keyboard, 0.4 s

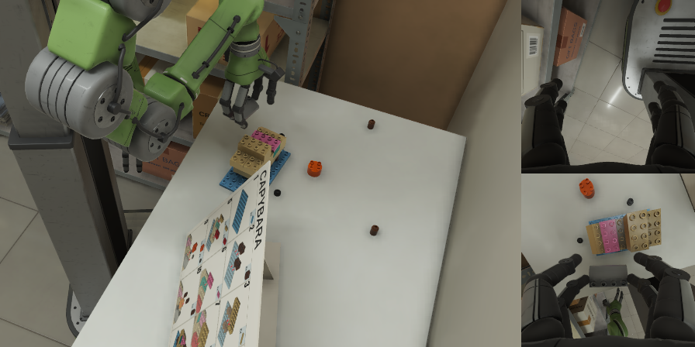R 33 878 858, 11 99 -8, -61 0 -79, 74, tips 18 -45 146, 18 45 146, -18 37 147, -18 -37 147. L -289 1291 1083, -9 99 12, 8 13 -99, 126, tips 18 74 147, 18 -74 147, -18 -74 147, -18 74 147. Base. Camera 1815, 5 79 61, 100 -6 0

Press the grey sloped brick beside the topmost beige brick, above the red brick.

R> a4 r12 s40 e25
